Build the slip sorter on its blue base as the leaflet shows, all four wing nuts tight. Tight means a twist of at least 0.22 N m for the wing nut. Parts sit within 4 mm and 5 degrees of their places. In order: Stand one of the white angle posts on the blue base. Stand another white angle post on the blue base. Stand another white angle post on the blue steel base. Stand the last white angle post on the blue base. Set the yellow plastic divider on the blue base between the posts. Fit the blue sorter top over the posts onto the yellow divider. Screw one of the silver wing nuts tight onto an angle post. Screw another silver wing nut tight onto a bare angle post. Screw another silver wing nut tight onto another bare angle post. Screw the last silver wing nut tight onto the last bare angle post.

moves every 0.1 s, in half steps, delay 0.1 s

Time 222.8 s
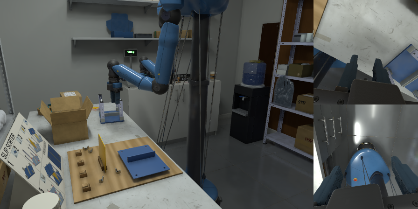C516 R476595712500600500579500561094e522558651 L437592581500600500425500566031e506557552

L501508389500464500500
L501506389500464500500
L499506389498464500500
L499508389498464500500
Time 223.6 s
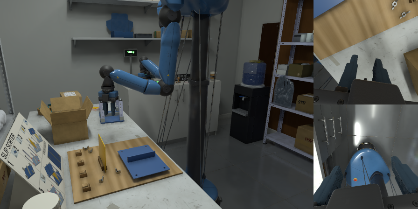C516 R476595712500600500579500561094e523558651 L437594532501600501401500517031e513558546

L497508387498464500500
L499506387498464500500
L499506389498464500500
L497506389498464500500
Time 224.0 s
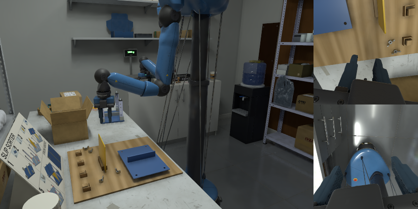C516 R476595712500600500579500561094e523558651 L437596508500600501401500489031e507558542

L497506391498466500500
L498504395498468500500
L499504415498474500500
L498502442498482500500
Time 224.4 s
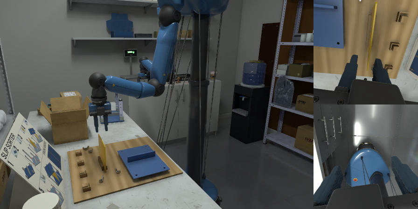C516 R476595712500600500579500561094e523558651 L437597485500600501406500465031e500556533

L498500470498490500500
hold
L500500500
hold
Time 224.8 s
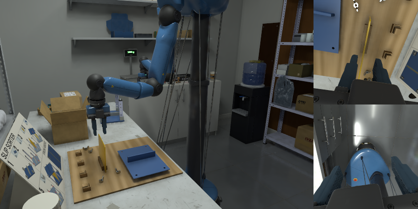C516 R476595712500600500579500561094e523558651 L437597480500600500409500459031e497554530

L500504500
L504524501
L507548505500498498500
L505560505
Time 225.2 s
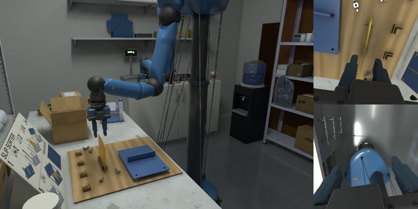C516 R476595712500600500579500561094e523558651 L438601480500600500409500459031e498555530

L502560502
L502550500
L500536500
L500518500
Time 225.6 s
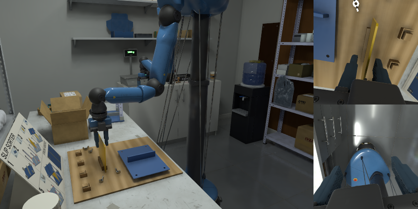C516 R476595712500600500579500561094e523558651 L438614480501600500409501458031e499555531

hold
hold
L500500500500500500469
L500500500
hold
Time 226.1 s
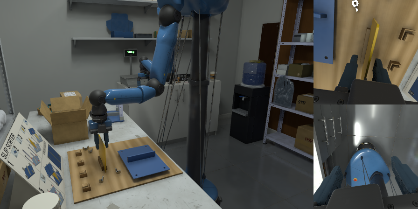C516 R476595712500600500579500561094e523558651 L438615480501600500409501458031e499555531

hold
hold
L502500502500500500500
hold
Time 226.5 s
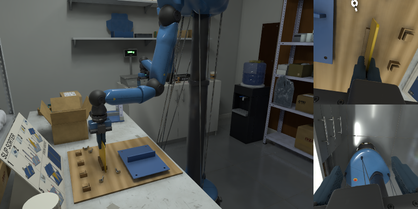C516 R475595712500600500579500561094e523558651 L438615480500600500409500458007e499555531

hold
hold
L502478500
L502456500
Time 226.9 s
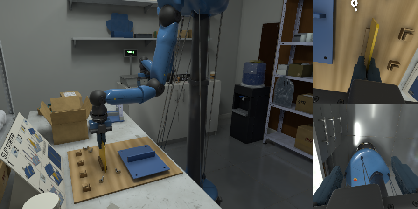C516 R476595712500600500579500561094e523558651 L438615480500600500409500458007e500555532

L500444502
L501442504500504500500
L500446512500518500500
L499458522500534500500
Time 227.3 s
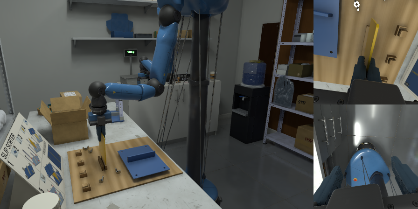C516 R476595712500600500579500561094e523558651 L438604481500600500409500459007e499555531

L499482534500552500500
L498502543500564500500
L498508547500570498500
L499508549500572498500
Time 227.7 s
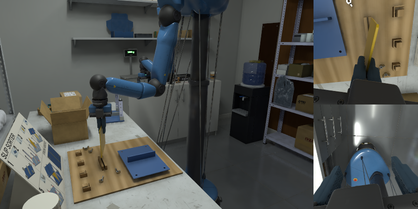C516 R476595712500600500579500561094e523558651 L438599488500600499400500495007e501556535

L499510551502574500500
L499510551502576500500
L501510548500574500500
L500508544500568500500
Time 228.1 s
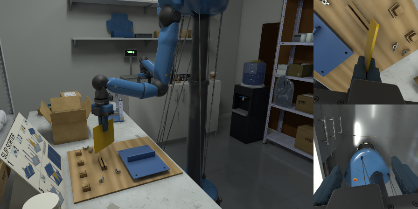C516 R476595712500600500579500561094e523558651 L437602499500600500413501550007e505557539

L499506536502554500500
L499504524502538500500
L500502512500520500500
hold
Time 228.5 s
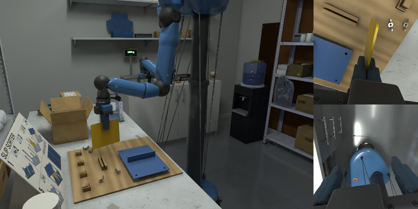C516 R476595712500600500579500561094e523558651 L437603507500600500441500581007e508558542

L500500500
hold
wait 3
L502498498
hold
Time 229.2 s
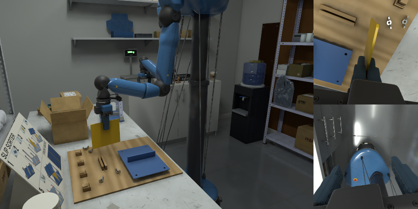C516 R476595712500600500579500561094e523558651 L437603507500600500444501583007e508558542

hold
hold
B499498498
B495492491
B489484482
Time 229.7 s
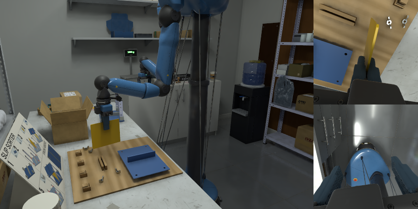C516 R476595713500600500580500561094e523558651 L437604508500600500444500583007e508558542

B484477473
B480471465
B476466459
B473464456
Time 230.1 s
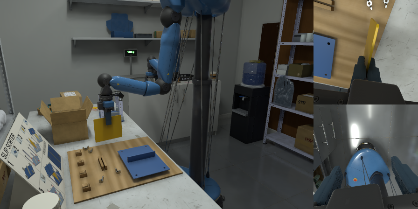C516 R495595729500600500585500553094e534558662 L437603529501600500452500588007e510558554

B473464456
B474465457
B477468460
B480473465
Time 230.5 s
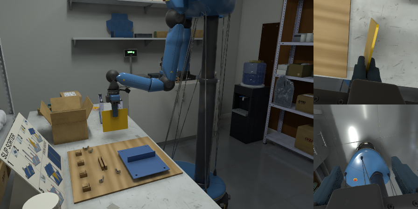C516 R525596749500600500591500541094e554558677 L441603558500600499464501593007e517558574

B485478473
B490485482
B495493491
hold
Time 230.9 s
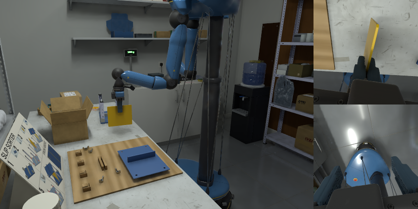C516 R543596759500600500594500534094e568558685 L445603575500600499471501596007e522558586

hold
hold
hold
hold
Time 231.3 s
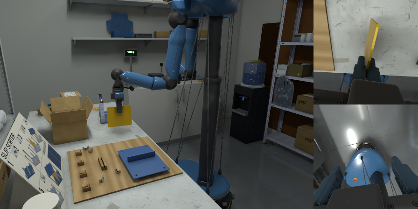C516 R542595758500600500594500534094e569558686 L444604573500600500471500596007e522558586

hold
hold
hold
hold
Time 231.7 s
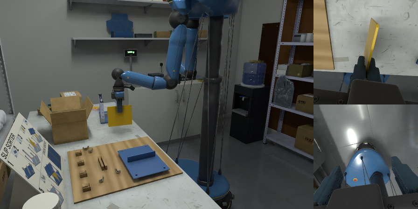C516 R542596758500600500594500534094e569558686 L444603574500600499471501596007e522558586

L496482500499500512500
L492458502497500526500
L490434502494500534500
L487414501494500538500
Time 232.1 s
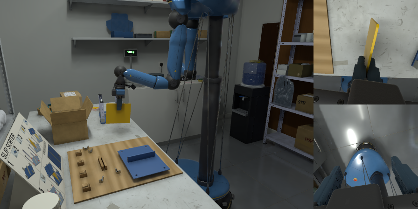C516 R542595758500600500594500534094e569558686 L443597574487599498471499596007e526558587

L485398501495500536500
L485390501496500533500
L486388502497500530500
L487390502499500525500
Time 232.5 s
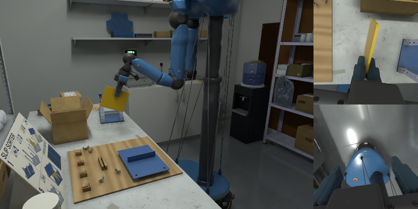C516 R542595758500600500594500534094e569558686 L440574574461592494472495596007e532558588

L490404502499500516500
L491426504498500510500
L484454508500502504500
L472478511503502501500
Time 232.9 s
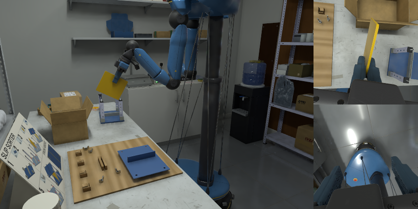C516 R542595758500600500594500534094e569558686 L437555575451587493473493596007e526558587

L444492522504500500500
L419498538506502499500
L408500559507502497500
L412502577510502493500
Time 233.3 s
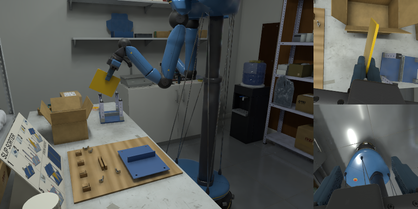C516 R542595758500600500594500534094e569558686 L424554582452588497474489596007e513556586

L439500600512504492500
L467500617512504492500
L488500625512502492500
L498500627512504492500
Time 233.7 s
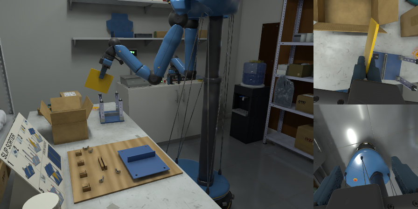C516 R542595758500600500594500534094e569558686 L411554604458591504475484595007e499552592

L500502626512504492500
L498508627511502490500
L499520624507502486500
L500530617503502483500
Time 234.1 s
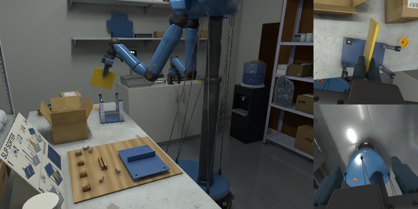C516 R542595758500600500594500534094e569558686 L411556632464593512475478594007e493548601

L502536598500502482500
L504540578498502481500
L505552544495500480500
L507570514491500480500
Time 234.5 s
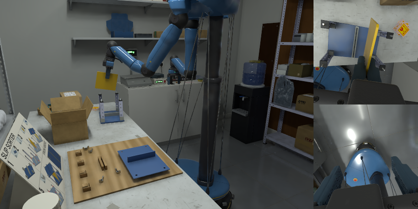C516 R542596758500600500594500534094e569558686 L411564652478597511473484595007e488543611

L506592499490500478500
L507606497489500476500
L505612496489500481500
L505610497491500486500
